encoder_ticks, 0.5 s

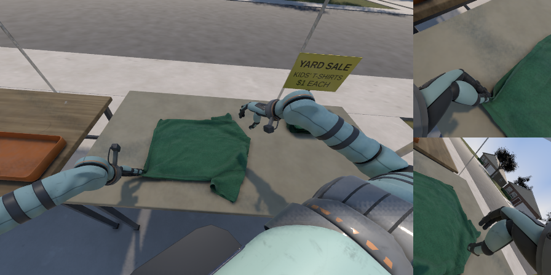R joints -19 66 28 133 75 -70 46, 385 -412 189, 21 0 -98, 98 3 21, 44, tips 13 11 104, 17 67 105, 3 68 105. L joints 66 41 -79 100 71 -63 158, 473 9 33, -7 -77 -64, -58 -49 65, 0, tips 11 -36 104, 18 -39 104, 3 -42 107. Torso joints 261. Base. Head -32 45. Camera 116 -44 584, 53 -37 -77, -52 -85 6
1833,2801,2363,3562,2899,1246,2573,44,13,11,104,17,67,105,3,68,105,2800,2513,1154,3186,2857,1326,3846,0,11,-36,104,18,-39,104,3,-42,107,261,0,0,2048,1689,2557

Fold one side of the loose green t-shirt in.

1790,2785,2410,3571,2919,1241,2556,43,13,12,104,17,68,105,3,67,105,2799,2512,1154,3183,2856,1327,3846,0,18,-72,81,14,-16,89,5,-26,96,262,0,0,2048,1690,2557
